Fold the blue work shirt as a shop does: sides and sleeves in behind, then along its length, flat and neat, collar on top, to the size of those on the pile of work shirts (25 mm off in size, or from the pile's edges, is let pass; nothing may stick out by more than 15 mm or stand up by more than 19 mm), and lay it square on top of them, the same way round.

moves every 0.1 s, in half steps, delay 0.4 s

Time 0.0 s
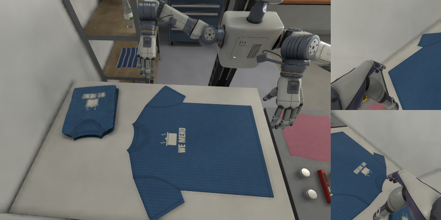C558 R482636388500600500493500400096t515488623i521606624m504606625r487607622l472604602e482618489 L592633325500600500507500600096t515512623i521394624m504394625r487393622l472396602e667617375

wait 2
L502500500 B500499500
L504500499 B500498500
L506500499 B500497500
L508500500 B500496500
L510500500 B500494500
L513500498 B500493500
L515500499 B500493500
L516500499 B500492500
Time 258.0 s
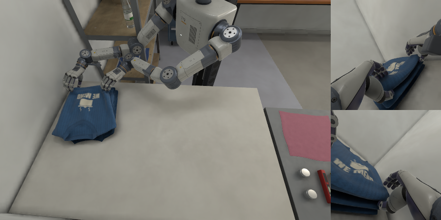C558 R355696409473575440484435426047t514515625i521577626m504578626r488578622l472580609e444679486 L404696413448576461537562570046t515483625i521422625m504422625r487422622l472419609e503664398

Lt500502500
R500502498502498498500t501504500i500494500m500495500r500495500l500494500 L500502500502498498500t500496500i500505500m500505500r500505500l500504500
R500504498507498497500t500504500 L500504500507498495500t500495500
R498504500511498496500t499504500i500494500m500494500r500495500l500494500 L500506500509496494500i500505500m500505500r500506500l500504500
R500504500513496497500t499503501i500494500m500494500r500495500l500494500 L500504500510496492500t500496500i500505500m500505500r500506500l500505500
R500504498515496497500t500503501i500494500m500494500r500495500l500494500 L500504500510496492500t500496500i500505500m500505500r500506500
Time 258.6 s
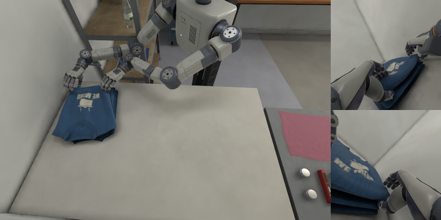C558 R355696408473575440484435426045t515517624i521577626m504578626r488578622l472580609e444679486 L404697413448576461537561570046t515483625i521422625m504422625r487422622l472419609e503664398

R500504498515498497500t500504500i500494500m500494500r500495500l500495500 L500504498510496492500t500496500i500505500m500505500r500506500l500505500
R500506500515498495500t500506500i500494500m500494500r500495500l500495500 L500504498510496492500t500495500i500505500m500505500r500506500l501505500
R500506500513496495500t500506500i500494500m500494500r500495500l500495500 L500504498510496492500t500495500i500505500m500505500r500506500l501505500
R500504500511498496500t500505500i500493500m500494500r500495500l500495500 L500504500507496493500t500495500i500505500m500505500r500506500l500505500
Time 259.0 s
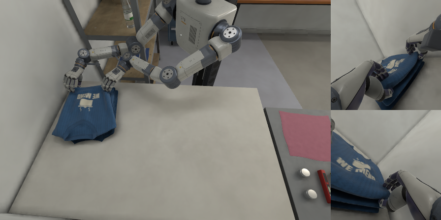C558 R356697408476581446485442420031t515523625i521568626m504570626r488571622l472571609e442677486 L404698413453581465538554575033t515477625i521429625m504429625r487430622l472426609e503664398

R500504502t500505500i500493500m500494500r500495500l500495500 L500502502505498497500t500495500i500505500m500505500r500506500l500505500
R502502502t500505500i500493500m500494500r500495500l500495500 L502502502t500495500i500505500m500505500r500506500l500505500
R501502504t500506500i500492499m500494500r500495500l500495500 L502502502t500495500i500505500m500505500r500506500l500506500
R501504504t500507499i500490498m500493499r500495500l501495500 L502504502t500494500i500506500m500505500r501506499l500506500
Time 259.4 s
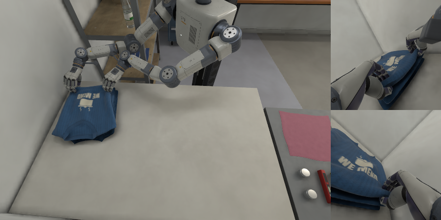C558 R356699409480587454485451414017t515529625i521561626m504562626r488565622l472564609e440673485 L405699413459586469539547580021t515471625i521436625m504436625r487438622l473432609e502664399

R499506504t500508499i500494498m500493499r500494500l501495500 L502504502t499494500i500506500m500506500r501507499l500506500
R499506504t500503499m500492499r500494500l500495500 L502504502t499493499i500507499m500506499r500506500l500506500
R501506504t500503499m500492498r500494500l500495500 L502506502t499496499i500509499m500507499r500506500l500506500
R501508504t501518494i498487496m501494496r500493500l500495500 L502506502500500498500t500494498i500507498m500503498r500503499l500506500
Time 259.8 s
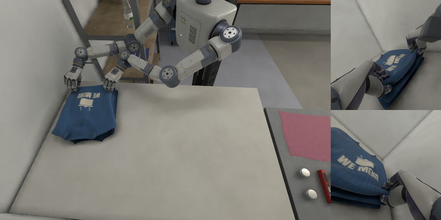C558 R356699409480587455485452414008t515533625i522557627m504556626r488558622l472558609e439673486 L405699413460587470539545580011t516467625i521441626m504441626r487445622l472439609e502664400

Rt504533487i497480492m501491494 Lt501479493i499512495m501507496r501503499
Rt506544477i497473487m502487492r500497499 Lt503464485i498519492m501510495r501506497
L500506502t505455476i497525488m501513494r501507497
hold
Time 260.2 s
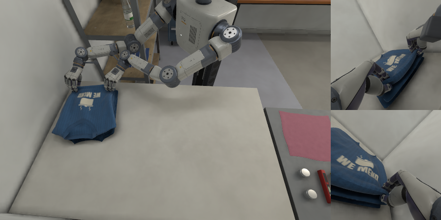C558 R356699410480587455485452414006t515532625i522556627m503552627r487551622l472551609e440674486 L405699414460586470538546580008t515467626i522444627m503443627r487449623l472447610e502664400

Lt504458476r502507497
hold
Lt505458476l500501500
Li497527487
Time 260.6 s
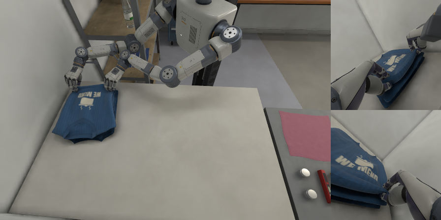C558 R356699410480587455485452414003t516537625i522555627m509555627r487547621l472549609e440674486 L406699414460587470539546580003t516462625i522444627m503444626r487451622l472450610e502664400

R500506500 L500504500m502514493
R500500498 L500498500
R499492496 L498490498500498498500
R499482494500498500500 L499480496500496498500
R502470490 L499468494500496498500e491478494
R503458484498500502500 L500458490500496498500e490468488
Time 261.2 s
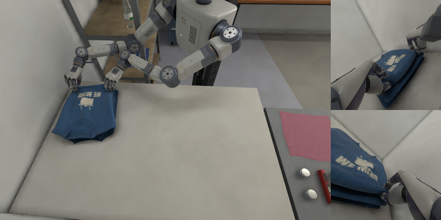C558 R356698410480587455484452414003t516537625i522555627m509555627r487547621l472549609e440674486 L406699414460587470539546580002t516462625i522443627m505444626r488451622l472451610e502664400

R504446480 L501446484498494498500e487456485
R503442476496500501500 L502440480e488452479
R503438474492502500500 L503438476496496499500e493452476
R503438474492502500500e493486494 L504436472496496499500e493446474
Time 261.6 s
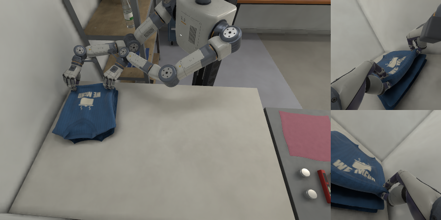C558 R356694408481587455485452414002t516537625i522554627m509555627r487547621l472549609e439673486 L405694413462587469538545581002t516461625i522443627m506445626r488453622l472451610e501662399

R503440474492502500500e491484496 L503440474496496497500e495452476
R503446476492502500500 L503444474e500464480
R502454478492500500500 L500456478498498500500e501470484
R502464482494500501500 L500464480e499464485
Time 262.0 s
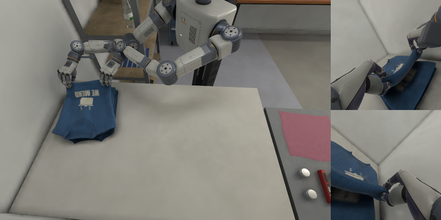C558 R357681403479585451485448416002t516537625i522555627m509555627r487547621l472549609e438670483 L406681408464587466535546581002t516461625i522443627m506445626r488453622l472451610e499652395

R501474486 L501474486498498500500e500466488
R502480490498502500500 L502480490
R501488494 L501488494
L501494496
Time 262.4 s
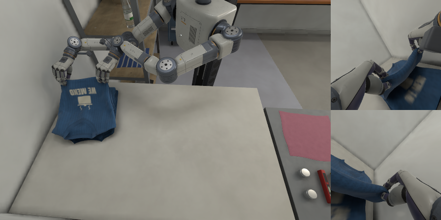C558 R358670398479582447484443419002t516537624i522555627m509555627r487547621l472549609e437666481 L407670402465587464534547581002t516461625i522443627m506444626r488453622l472451610e499643390

hold
R500500500
hold
hold
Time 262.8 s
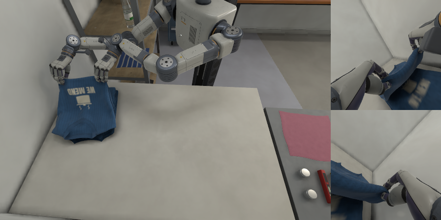C558 R358666396478581446483442420002t516537624i522555627m509555627r487547621l472549609e437665480 L407666400466586463534548581002t516461625i522443627m506444626r488453622l472451610e499638388

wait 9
R500492498498500502500 L500492498498500500500
R501484496 L501484496
R502476492496500501500 L502476492498500502500
R502470490496500501500 L502470490496498501500
R502460488494502501500e491488504 L502460488494498501500
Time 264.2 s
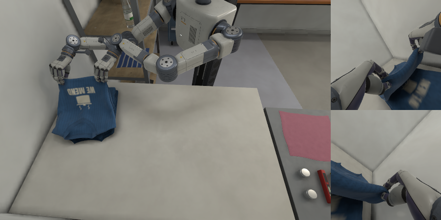C558 R358666395478581445484442420002t516537624i522555627m509555627r487547621l472549609e437665480 L407666400466586463534548581002t516461625i522443627m506444626r488453622l472451610e499638388

R503450486492502500500e489484506 L501450486494498501500
R503440486491502502500e486478507 L501440484494498501500e502456492
R503430484489502504500e487476502 L502432482492498500500e501438494
R503422484487502503500 L504422482490498500500e500438498
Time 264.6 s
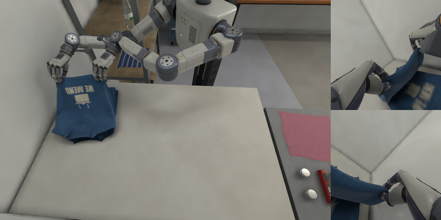C558 R358661393477579443484440422002t516537624i522555627m509555627r487547621l472549609e436663479 L407660398466585461533550580002t516461625i522443627m506444626r488453622l472451610e499636387

R503418484487500502500 L503416486489496502500e504446501
R503414486487500502500 L502414488491498502500m499514493e501448504
R502414490487502503500 L502414492489498502500e503452507
R501418494487502503500 L502418492489498502500e506440509
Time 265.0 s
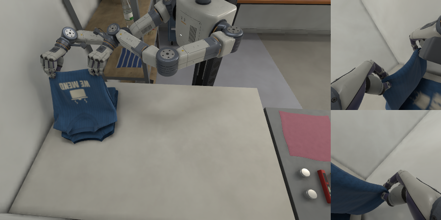C558 R358647390475575438484434427002t516537624i522555627m510555627r487547621l472549609e434659480 L407647395466583455532555577002t517461625i522443627m506444626r488453622l472451610e499627386

R501422494489502504500 L501424494489498502500e505438513
R501434496491502502500 L501434496491498502500
R503444496491502502500 L500444498494500501500
R500458498494500501500 L500456498494500501500
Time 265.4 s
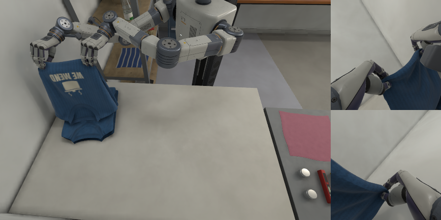C558 R359628387473568432485427433002t516538624i522555627m510555627r487547621l472549609e433652477 L408628392466579449530561573002t516461625i522443627m505444626r488453621l472451610e500615387

R500464498494500501500 L500466500
R500474500 L500474500496498501500
R502480500 L500480500
R500490502498500502500 L500490500
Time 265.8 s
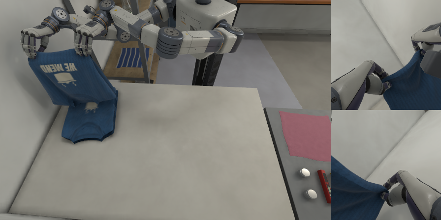C558 R359614386471563428485423439002t516538624i522555627m510555627r487547621l472549609e432645475 L408614391465575444529565570002t516461625i522443627m505444626r488454621l472451610e501605389

R500496500 L500496500
hold
hold
hold
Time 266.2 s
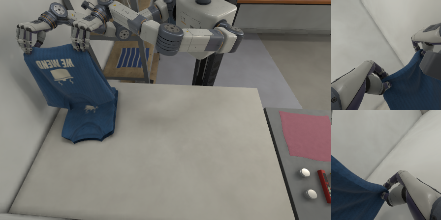C558 R359609386471561426485421440002t516538624i522555627m510555627r487547621l472549609e431642474 L408609391465574442528567569002t516461625i522443627m505444626r488454621l472451610e501603391

hold
hold
hold
hold
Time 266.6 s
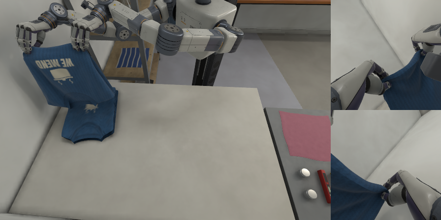C558 R359609386471561426486421441002t516538624i522555627m510555627r487547621l472549609e431642474 L408609391465574442528567569002t516461625i522443627m505444626r488454621l472451610e501602391

hold
hold
hold
hold
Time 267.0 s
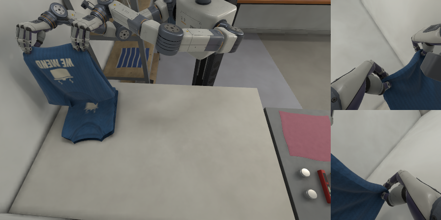C558 R359609386471561426486421441002t516538624i522555627m510555627r487547621l472549609e431642474 L408609391465574442528567569002t516461625i522443627m505444626r488454621l472451610e501602391

hold
hold
hold
B500500502
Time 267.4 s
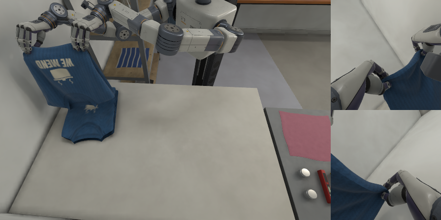C558 R359609386471561426486421441002t516538624i522555627m510555627r487547621l472549609e431642474 L408609391465574442528567569002t516461625i522443627m505444626r488454621l472451610e501602391

B499501508
B498502518
R502498498 B496503529
B495505540
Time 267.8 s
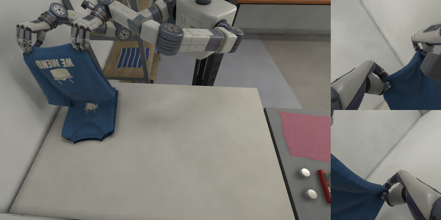C558 R359609386471561426486421441002t516538624i522555627m510555627r487547621l472549609e431642474 L408609391465574442528567569002t516461625i522443627m505444626r488454621l472451610e501602391

B494506550
B493507557
B493509565
B492510571
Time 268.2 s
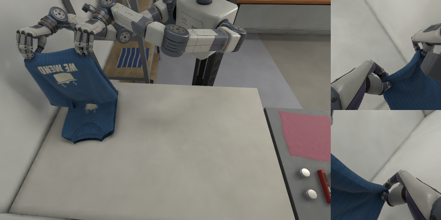C558 R367609373476561424490421440002t516538624i522555627m510555627r487547621l472549609e433642468 L415609381469574440523567570002t516461625i522444627m505444626r488454621l472451610e507602388

B492511575
B492512577
B493512579
B494513578
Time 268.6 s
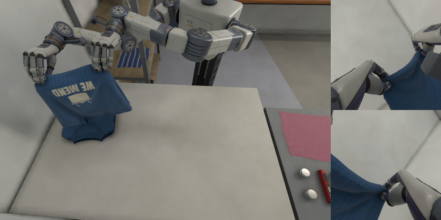C558 R398609336492561421502421439002t517538624i522555627m510555627r487547621l472549609e444642441 L444609354483574435508567574002t516461625i522444627m505444626r488454621l472451610e534602379

B495513576
B496512573
B497511568
B498510561
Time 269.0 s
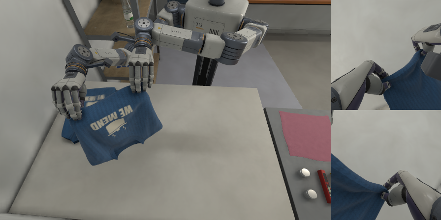C558 R437609305509561421515421441002t517538624i522555627m510555627r487547621l472549609e458642420 L478609332496574433493567574002t516461625i522444627m505444626r488454621l472451610e557602375

B498509553
B499508545
B500506535
B500504525
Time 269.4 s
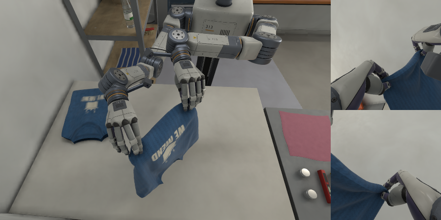C558 R484609281526561425528421445002t518538624i522555627m509555627r487547621l472549609e479642397 L518609316511574433477567570002t516461625i522444627m505444626r488454621l472451610e586602376

B500502515
hold
R498498502500500500500
R498500502
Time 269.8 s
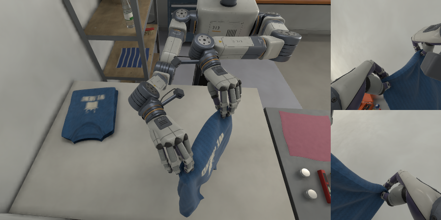C558 R513609271535561429534421449002t518538624i522555627m509554627r487547621l472549609e495642385 L542609310519574435468567567002t516461625i522444627m505444626r488454621l472451610e604602379

hold
hold
hold
hold
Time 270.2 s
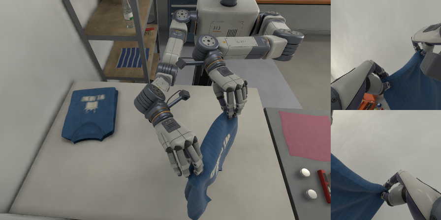C558 R516609270536561429535421450002t518538624i522555627m509554627r487547621l472549609e498642383 L545609310521574436467567566002t516461625i522444627m505444626r488454621l472451610e607602379

hold
hold
hold
hold
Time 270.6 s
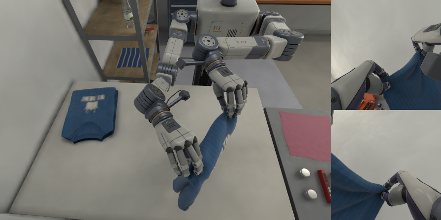C558 R516609270536561429535421450002t518538624i522555627m509554627r487547621l472549609e498642383 L545609310521574436467567566002t516461625i522444627m505444626r488454621l472451610e607602379

hold
hold
hold
hold
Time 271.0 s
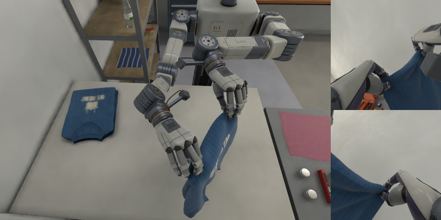C558 R516609270536561429535421450002t518538624i522555627m509554627r487547621l472549609e498642383 L545609310521574436467567566002t516461625i522444627m505444626r488454621l472451610e607602379

hold
hold
hold
hold
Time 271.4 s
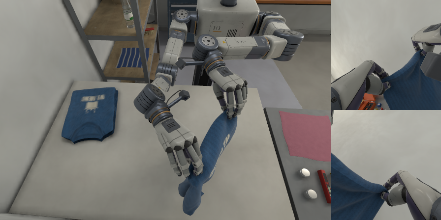C558 R516609270536561429535421450002t518538624i522555627m509554627r487547621l472549609e498642383 L545609310521574436467567566002t516461625i522444627m505444626r488454621l472451610e607602379

hold
hold
hold
hold
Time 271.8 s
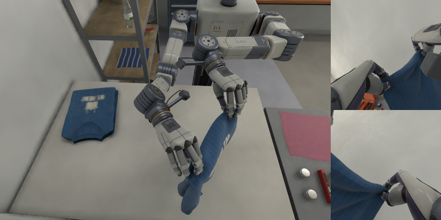C558 R516609270536561429535421450002t518538624i522555627m509554627r487547621l472549609e498642383 L545609310521574436467567566002t516461625i522444627m505444626r488454621l472451610e607602379

hold
hold
hold
hold
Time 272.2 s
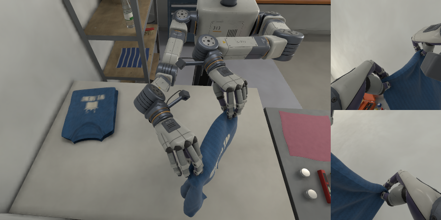C558 R516609270536561429535421450002t518538624i522555627m509554627r487547621l472549609e498642383 L545609310521574436467567566002t516461625i522444627m505444626r488454621l472451610e607602379

hold
hold
hold
hold
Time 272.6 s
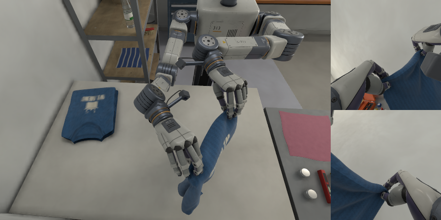C558 R516609270536561429535421450002t518538624i522555627m509554627r487547621l472549609e498642383 L545609310521574436467567566002t516461625i522444627m505444626r488454621l472451610e607602379

hold
hold
hold
hold
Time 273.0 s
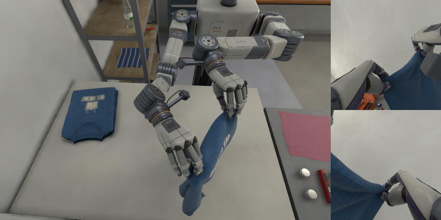C558 R516609270536561429535421450002t518538624i522555627m509554627r487547621l472549609e498642383 L545609310521574436467567566002t516461625i522444627m505444626r488454621l472451610e607602379

hold
hold
hold
hold
Re476496505
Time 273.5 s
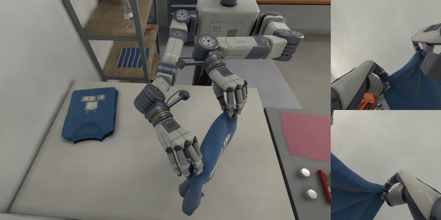C558 R516609270536561429535421450002t518538624i522555627m509554627r487547621l472549609e498642383 L545609310521574436467567566002t516461625i522444627m505444626r488454621l472451610e607602379

Re457492512
Re454488513
Re457482510
Re459480512
Re461478512
Re465474511
